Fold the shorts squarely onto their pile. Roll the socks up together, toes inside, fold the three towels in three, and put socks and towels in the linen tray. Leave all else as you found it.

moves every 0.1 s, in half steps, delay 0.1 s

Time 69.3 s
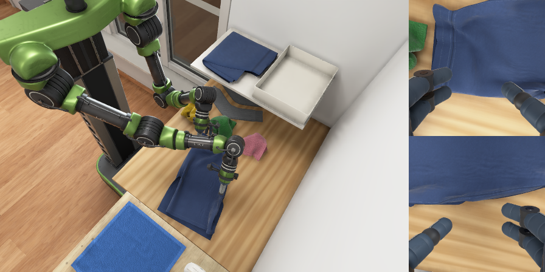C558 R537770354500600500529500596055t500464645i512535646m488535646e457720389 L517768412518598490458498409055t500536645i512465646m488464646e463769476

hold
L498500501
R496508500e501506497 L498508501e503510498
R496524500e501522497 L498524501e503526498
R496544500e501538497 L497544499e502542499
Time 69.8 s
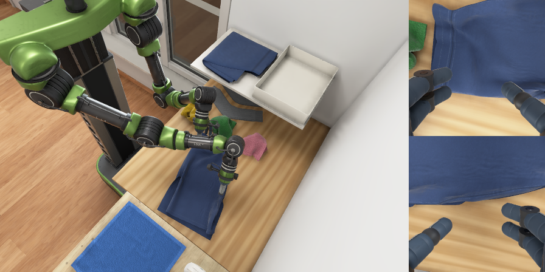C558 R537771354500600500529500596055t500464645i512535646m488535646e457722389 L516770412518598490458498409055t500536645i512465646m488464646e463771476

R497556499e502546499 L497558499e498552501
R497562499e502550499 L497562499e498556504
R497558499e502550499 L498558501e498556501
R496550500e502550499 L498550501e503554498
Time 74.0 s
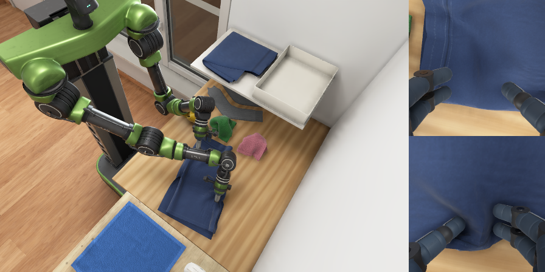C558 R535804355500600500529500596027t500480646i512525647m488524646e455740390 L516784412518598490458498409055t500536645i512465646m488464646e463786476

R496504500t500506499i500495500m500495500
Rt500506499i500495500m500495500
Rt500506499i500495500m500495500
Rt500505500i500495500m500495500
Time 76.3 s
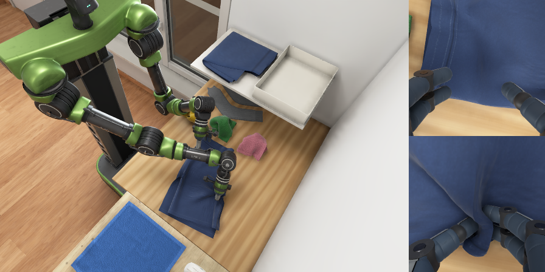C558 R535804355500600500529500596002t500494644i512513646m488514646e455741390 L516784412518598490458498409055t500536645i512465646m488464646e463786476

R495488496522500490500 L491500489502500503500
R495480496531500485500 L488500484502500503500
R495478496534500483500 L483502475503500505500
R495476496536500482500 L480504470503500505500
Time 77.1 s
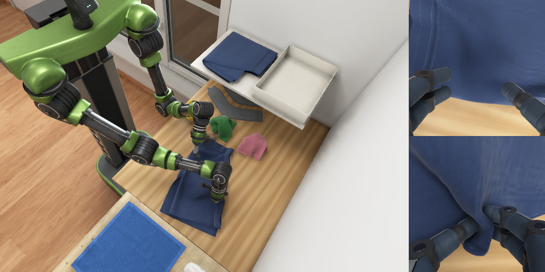C558 R535799355516593534526463589002t500495644i512513646m488514647e448747380 L512786404513599492458499409055t500536645i512465646m488464646e465785471

R495492496536500482500 L453510430505502509500
R496494498536500482500 L450510425505502509500
R496496498537500484500 L451512427505502509500
R496496498535500485500 L452514428505502509500
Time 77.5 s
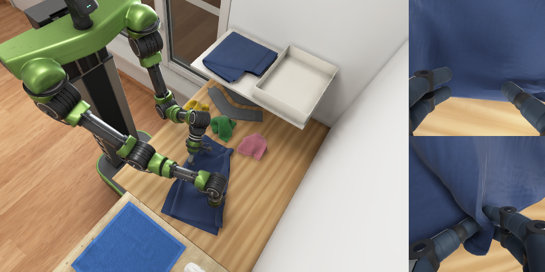C558 R535798355524582552522443579002t500495643i512513646m488514647e445748374 L505788392508600496457500410055t500536645i512465646m488464646e465783465

R496496498527500487500 L456520431503502510500
R497498499517500490500 L458526434503502510500
L467532445505502509500
L475532461504504507500
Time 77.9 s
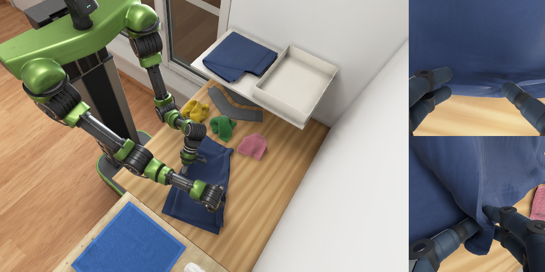C558 R535797355529571563517431570001t500495643i512513646m488515647e444748371 L497791380502600499456500410055t500536645i512465646m488464646e465781459

L487522477
hold
hold
hold
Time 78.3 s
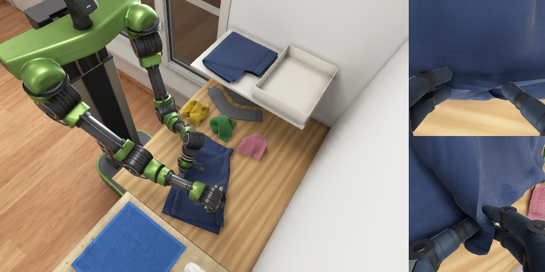C558 R535797355530571564517430570001t500496643i512513646m488515647e444748371 L495795376500600500454500411055t500536645i512465646m488464646e465780458

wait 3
L500500504
R499498503
hold
hold
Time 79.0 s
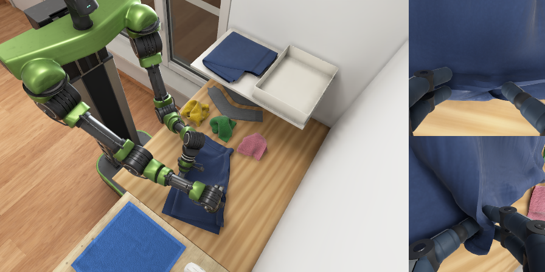C558 R535797355530571564517430570001t500496643i512513646m488515647e444748371 L495795377500600500454500411055t500536645i512465646m488464646e465781458

hold
L498504501
L498510501
L496520500
L494528501
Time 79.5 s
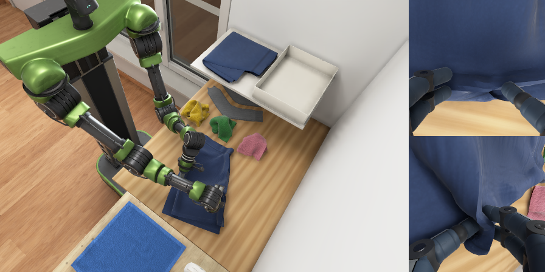C558 R535797355530571564517430570001t500496643i512513646m488515647e444748371 L495796377500600500455500411055t500536645i512465646m488464646e465781459

L494532501
L497532502
L498528501
L498524501
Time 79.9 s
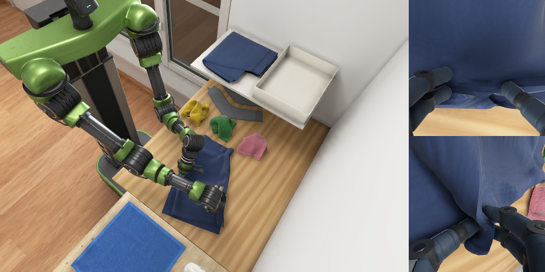C558 R535797355530571564517430570001t500496643i512513646m488515647e444748371 L495802377500600500454500411055t500536645i512465646m488464646e463782461

hold
hold
Lt500501501
Li500500501
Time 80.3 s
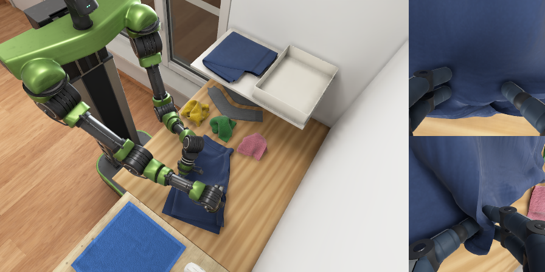C558 R535797355530571564517430570001t500496643i512513646m488515647e444748371 L495804377500600500455500411056t500537646i512464647m488464646e463782461

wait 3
Lt500495500i500505500m500505500
hold
Lt500495500i500505500
Lt500495500i500505500m500505500
Lt500494500i500505500
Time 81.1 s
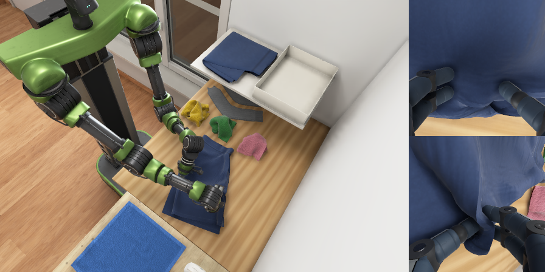C558 R535797355530571564517430570001t500496643i512513646m488515647e444748371 L495804377500600500455500411048t500533646i512467647m488467646e463782461

L498502501i500505500m500505500
Lt500494500i500505500m500505500
Lt500494500i500505500
Lt500494500i500505500m500505500
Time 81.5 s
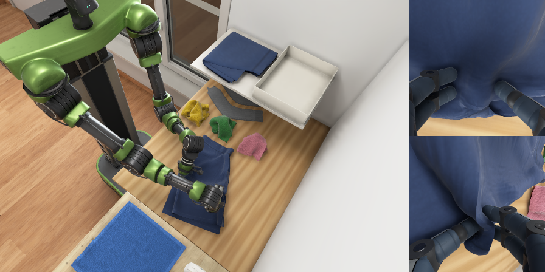C558 R535797355530571564517430570001t500496643i512513646m488515647e444748371 L495804377500600500455500411038t500526646i512471647m488471646e463782461

Lt500494500i500506500m500505500
Lt500494499
Lt500494499i500506499m500505500
Lt500494500i500506500m500505500
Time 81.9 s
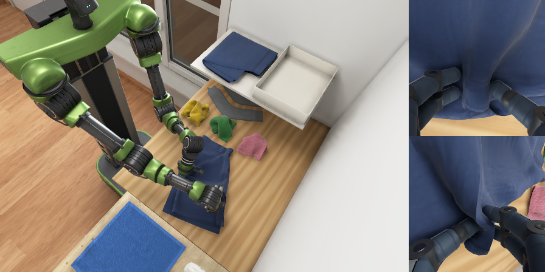C558 R535797355530571564517430570001t500496643i512513646m488515647e444748371 L495804377500600500455500411029t500521646i512475647m488475647e463782461

Lt500495500i500506500m500505500
Lt500495500i500505500m500505500
Lt500494500i500506500m500505500
Lt500494500i500506500m500506500
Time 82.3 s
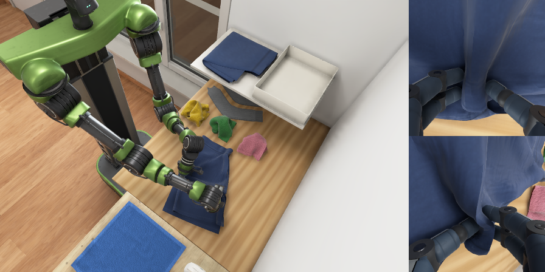C558 R535797355530571564517430570001t500496643i512513646m488515647e444748371 L495804377500600500455500411022t500517646i512478647m488478647e463782461

Lt500493499i500506499
Lt500492499i500507499m500506499
Lt500497499i500507499m500507499
hold
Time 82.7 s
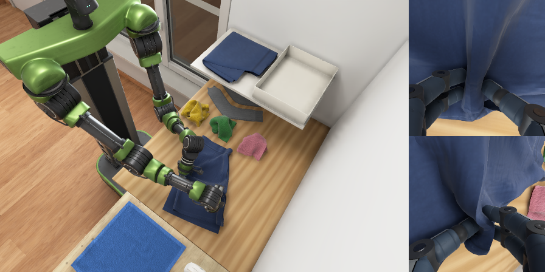C558 R535797355530571564517430570001t500496643i512513646m488515647e444748371 L495804377500600500455500411015t500513647i512482647m488481647e463782461

Li500502499
Lm500507499
Lt500486494i500511496m500510496
Lt500475487i500520492m500519492
Lt500468480i500526488m500525488
hold
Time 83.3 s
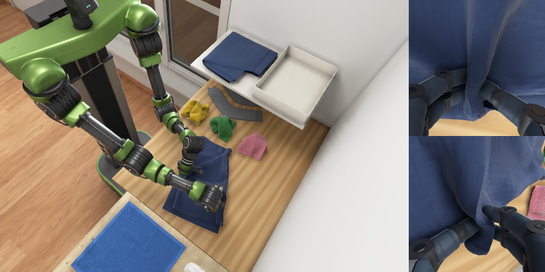C558 R535797355530571564517430570001t500496643i512513646m488515647e444748371 L495804376500600500454500411002t500505642i512486645m488486645e463782461

Lt500476485i500522490m500521490
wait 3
R498496501 L499500503
R498490501e503488498 L499494503e502492499
R498482501e503478498 L499486503e502484499
R498472501e503468498 L498476501e502472499
R497462502e503458498 L498464501e502464499
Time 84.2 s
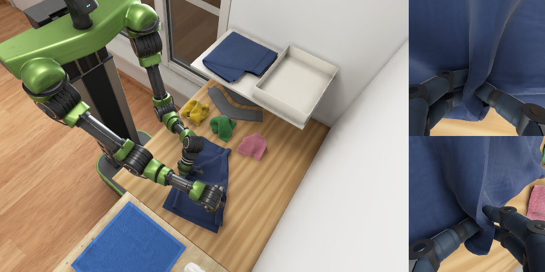C558 R535796355530571564517430570001t500496643i512513646m488515647e444746371 L495802376500600500454500411002t500505642i512486645m488487645e463780461

R497452502e503448498 L498454501e502454499
R497444502e503442498 L498444501e502446496
R498436501e503438498 L498436501e504442495
R498432501e505436497 L498430501e503442494
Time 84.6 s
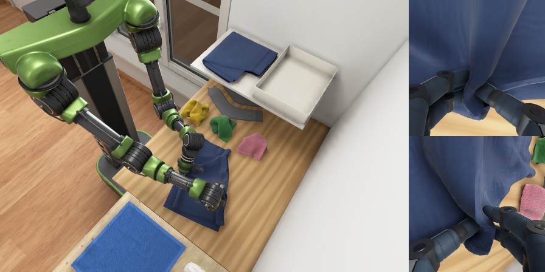C558 R535788355530571564517430570001t500496643i512513646m488515647e444738371 L495795376500600500454500411002t500505642i512486645m488487645e463772461

R498432501e505436497 L498432501e504442495
R498438501e505438497 L498438501e502442496
R498442501e503438498 L498444501e502444499
R498444501e503438498 L497444502e502444499
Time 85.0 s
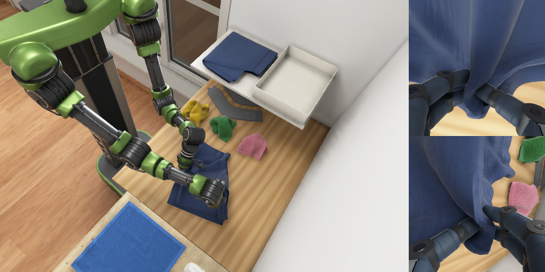C558 R535777355530571564517430570001t500496643i512513646m488515647e444728371 L495784376500600500454500411002t500505642i512486645m488487645e463762461

R497442502e503438498 L497444502e502444499
R497440502e503438498 L498442501e503442498
R497440502e503438498 L499440503e502442496
R498442501e505436497 L499442503e503444498
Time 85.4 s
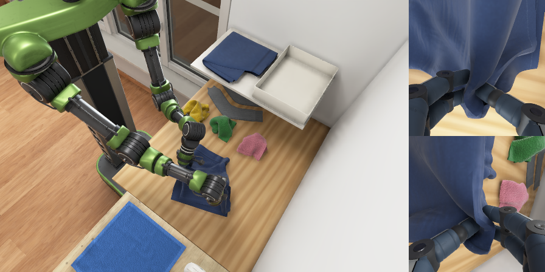C558 R535768355530571564517430570001t500496643i512513646m488515647e444719371 L495775376500600500454500411002t500505642i512486645m488487645e463753461

R499442503e505438497 L498442501e502444496
R499444503e505438497 L498446501e502444496
R497444502e503438498 L498446501e503444498
R497442502e502438496 L498444501e502444499
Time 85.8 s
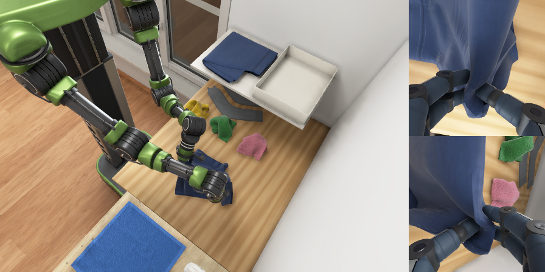C558 R535759355530571564517430570001t500495643i512513646m488515647e444710371 L495765376500600500454500411002t500505642i512486645m488487645e463744461

R497440502e502438496 L497442502e502444496
R498442501e505438497 L497444502e502444496
R498446501e505438497 L497446502e503446498
R498446501e505438497 L498446501e502446496
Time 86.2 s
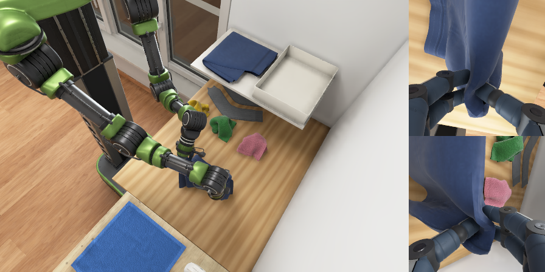C558 R535748355530571564517430570001t500495643i512513646m488515647e444701371 L495755376500600500454500411002t500505642i512486645m488487645e463735461

R497444502e503440498 L498444501e502444496
R497442502e503438498 L498442501e502444496
R497442502e503438498 L499444503e503444498
R497442502e505438497 L498442504e502444496
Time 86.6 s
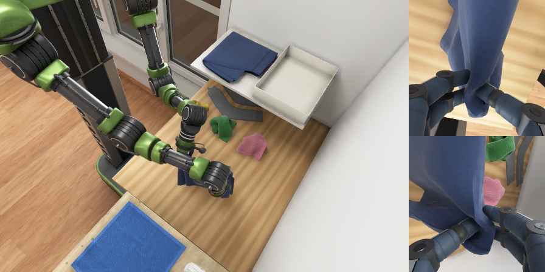C558 R535740355530571564517430570001t500495643i512513646m488515647e444691371 L495747376500600500454500411002t500505642i512486645m488487645e463725461

R497444502e505438497 L498446504e503444498
R498442501e505436497 L498442501e502444496
R498442501e505436497 L498444501e502444496
R498442501e505438497 L498444501e502444496
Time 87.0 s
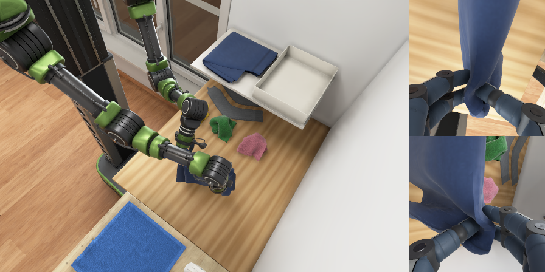C558 R535731355530571564517430570001t500495643i512513646m488515647e444682371 L495738377500600500454500411002t500505642i512486645m488487645e463716461

R497444502e505438497 L497444502e502444496
R497446502e503438498 L497448502e502444499
R497452502e503438498 L497452502e502444499
R497462502e505444497 L498462501e502452499
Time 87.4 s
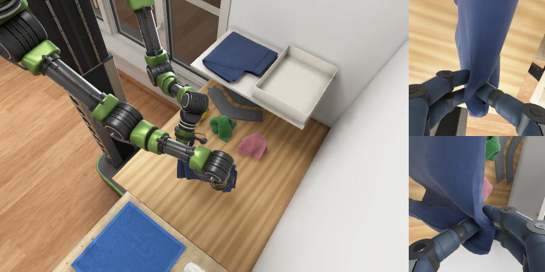C558 R535722355530571564517430570001t500495643i512513646m488515647e444673371 L495729376500600500455500411002t500505642i512486645m488487645e463707461

R497472502e505458497 L498472501e502466499
R497482502
L499490503
hold
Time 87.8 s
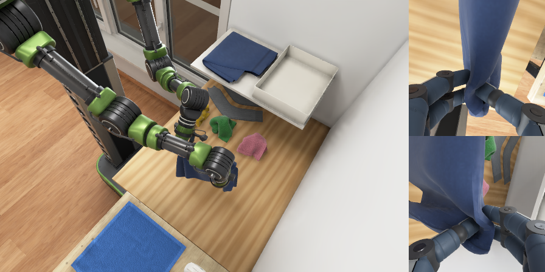C558 R535718355530571564517430570001t500495643i512513646m488515647e444669371 L495725376500600500454500411002t500505642i512486645m488487645e463703461

hold
L497496502
hold
hold
